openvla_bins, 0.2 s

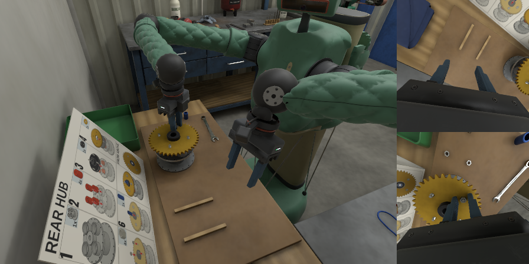R -77 -23 804, 2 77 64, 54 -54 64, 23. L 103 98 551, -23 86 46, -60 -50 62, 60. Camera 616, -1 -77 -63

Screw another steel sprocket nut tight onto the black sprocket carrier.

128 120 121 128 124 125 52 128 128 128 128 128 128 139
